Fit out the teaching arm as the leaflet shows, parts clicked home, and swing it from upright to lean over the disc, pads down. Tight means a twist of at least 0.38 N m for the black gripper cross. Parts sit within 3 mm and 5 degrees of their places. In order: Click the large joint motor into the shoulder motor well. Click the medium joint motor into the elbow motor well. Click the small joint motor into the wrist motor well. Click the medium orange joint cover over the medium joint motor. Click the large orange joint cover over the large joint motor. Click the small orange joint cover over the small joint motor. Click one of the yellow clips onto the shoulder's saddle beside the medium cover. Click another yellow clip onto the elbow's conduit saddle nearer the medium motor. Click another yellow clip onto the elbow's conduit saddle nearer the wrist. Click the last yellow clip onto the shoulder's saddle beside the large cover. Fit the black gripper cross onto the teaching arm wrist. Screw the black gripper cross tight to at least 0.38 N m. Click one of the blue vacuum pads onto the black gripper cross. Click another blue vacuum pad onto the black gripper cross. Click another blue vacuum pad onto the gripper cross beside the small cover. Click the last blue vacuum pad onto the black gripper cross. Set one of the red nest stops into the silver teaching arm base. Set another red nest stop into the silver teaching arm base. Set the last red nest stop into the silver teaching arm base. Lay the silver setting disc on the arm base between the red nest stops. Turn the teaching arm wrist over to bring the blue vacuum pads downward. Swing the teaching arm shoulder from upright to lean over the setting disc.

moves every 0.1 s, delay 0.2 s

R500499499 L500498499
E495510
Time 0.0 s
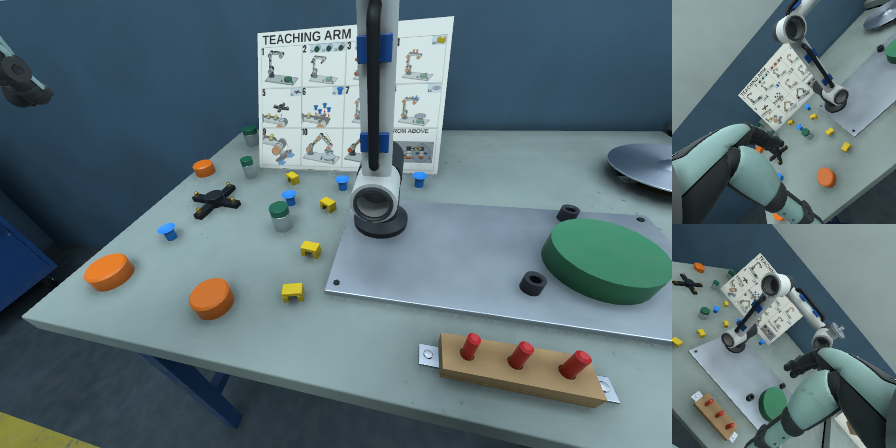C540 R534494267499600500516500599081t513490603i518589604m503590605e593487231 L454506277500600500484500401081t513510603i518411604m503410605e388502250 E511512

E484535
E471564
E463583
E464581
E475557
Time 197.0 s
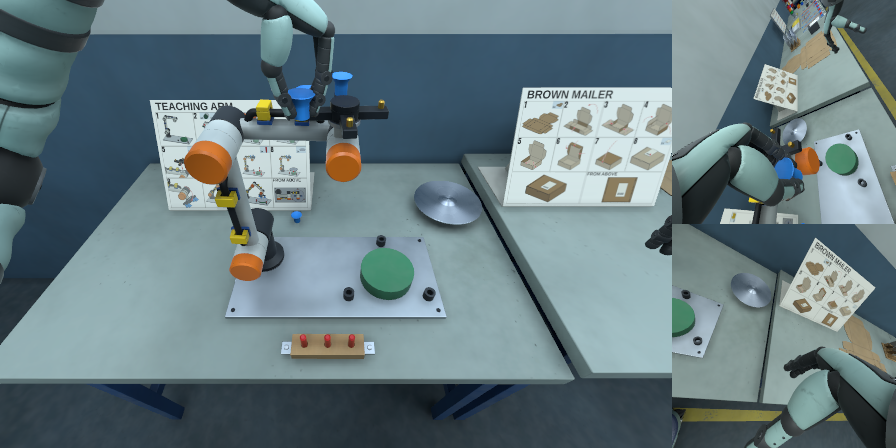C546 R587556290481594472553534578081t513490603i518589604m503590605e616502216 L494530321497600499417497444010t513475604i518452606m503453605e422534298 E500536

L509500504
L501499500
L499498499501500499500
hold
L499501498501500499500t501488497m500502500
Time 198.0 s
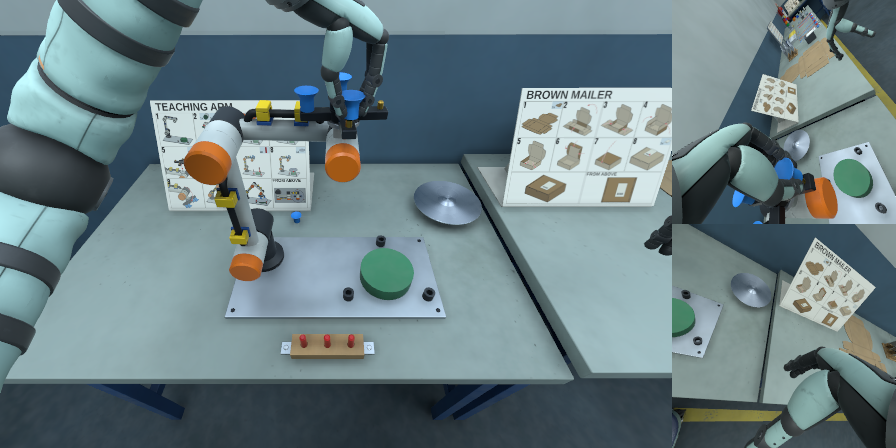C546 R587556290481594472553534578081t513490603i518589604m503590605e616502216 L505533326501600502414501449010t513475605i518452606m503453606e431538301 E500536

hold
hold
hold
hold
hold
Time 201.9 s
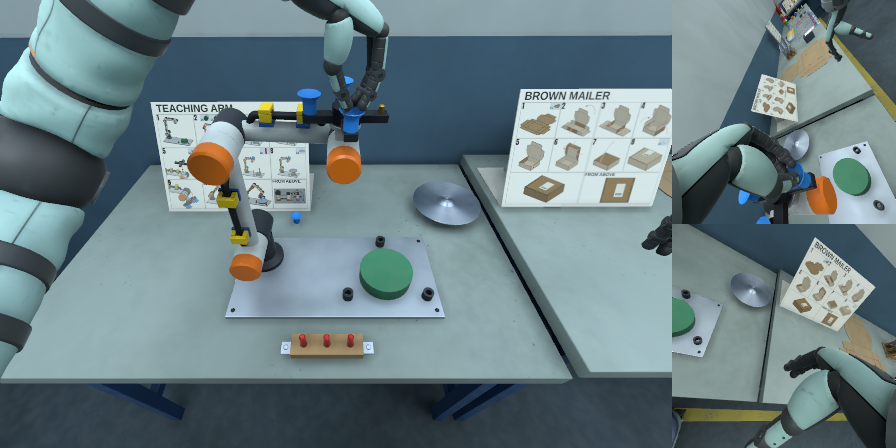C546 R586557290481594472553534578081t513490603i518589604m503590605e616502218 L504531326499600502414500449004t513467603i518450605m504452605e431536301 E500536

L495484501t499510502i499500500m500496501
L490480501501500500500t499512500i500491500m500490500
L481485501502499499500t500513500i500485500m500486500e491496498
L467491503503498498500t501511499i500485500m500487500e479507498
L455495506504497498500
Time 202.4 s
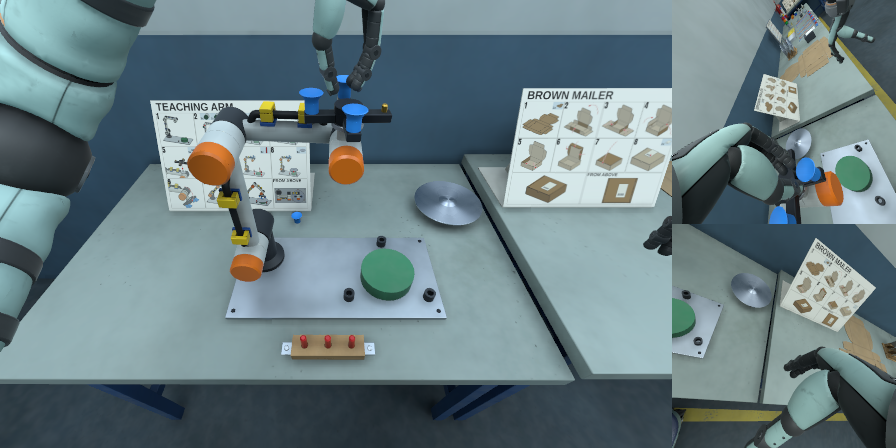C546 R587557290481594472553534578081t513490603i518589604m503590605e616502216 L501525326498600502414500449019t512478605i517447605m503445605e431531299 E500536

L448499509504497498500
L447503509504498497500t500502500
L448506508504498498500e467522490
L449509507504498498500
L451514507503498498500
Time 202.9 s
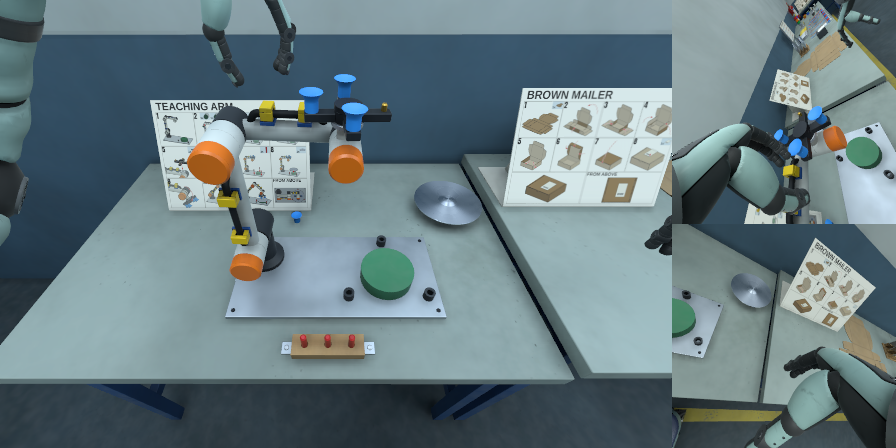C546 R587556290481594472553534578081t513490603i518589604m503590605e617502216 L476525331503599510417508445040t513487604i517434605m503435606e414537296 E500536

L451518507503498499500
L453522506503499499500e477531485
L456526506502500499500e482534486
L459531506e485534485
L462535505501500500500
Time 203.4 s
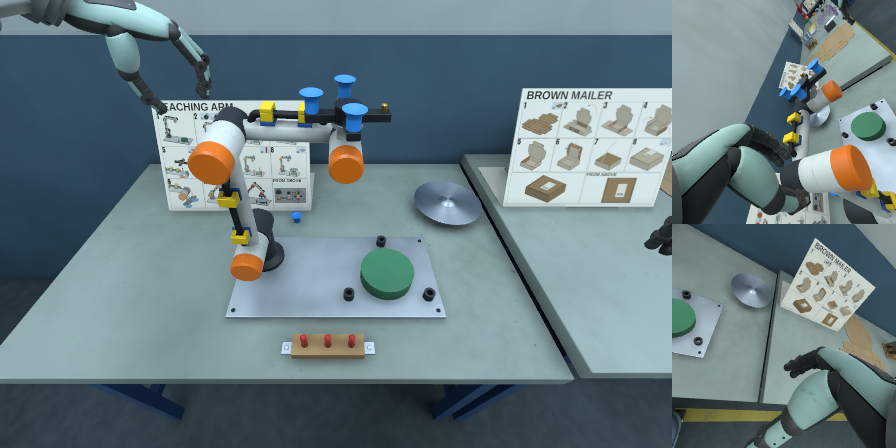C546 R587556290481594472553534578081t513490603i518589604m503590605e617502216 L452533335507598516419515444040t513487604i517434605m503435606e397552288 E500536

L466538505501501500500
L469540505
L472542505500502501500e500534487
L474544505499503501500e504533488
L476545505498503502500e506529489
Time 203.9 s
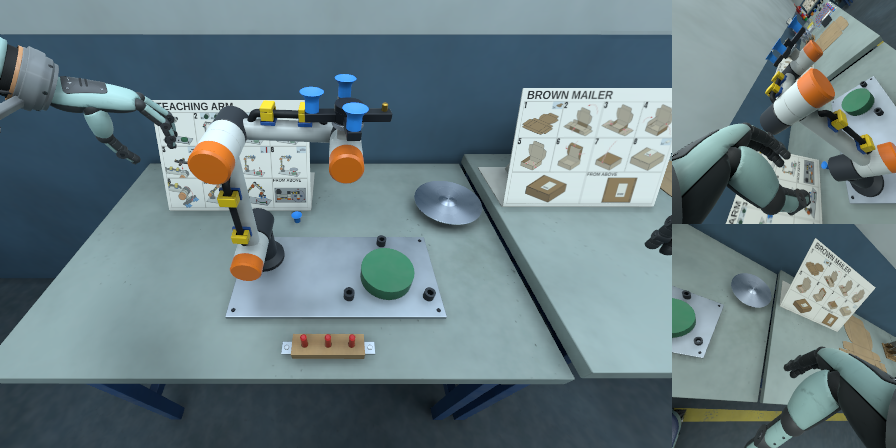C546 R587556290481594472553534578081t513490603i518589604m503590605e617502216 L430556339508598518418517445040t513487604i517434605m503435606e391571278 E500536

L477545505498504502500e507526490
L479545504498504502500e508523492
L480546505498504503500e509520494
L481546505497505503500e510517496
L483546505496505503500e511514499
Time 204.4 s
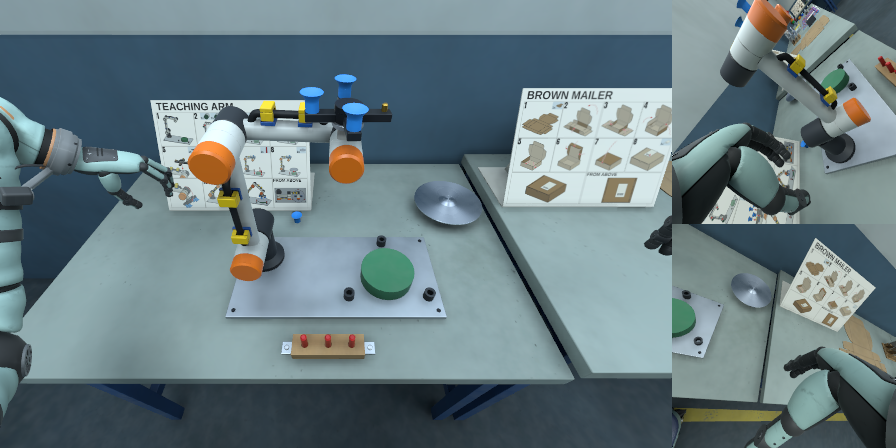C546 R587556290481594472553534578081t513490603i518589604m503590605e617502216 L417582342508599515414514451040t513487604i517434605m503435606e394587272 E500536

L485543504497504503500e511511500
L488537503497504503500e510508501
L494521501
hold
hold
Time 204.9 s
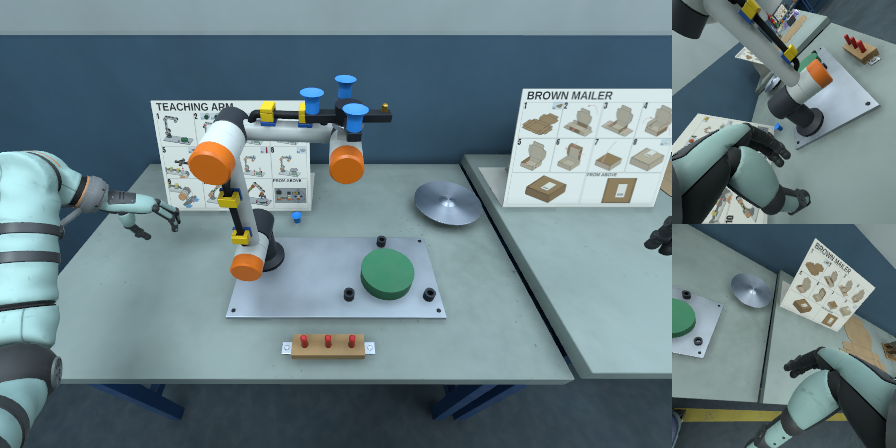C546 R587556290481594472553534578081t513490603i518589604m503590605e617502216 L408606344505600508409507458040t513487604i517434605m503435606e399594270 E500536

hold
hold
hold
L501499500
hold
L501498499
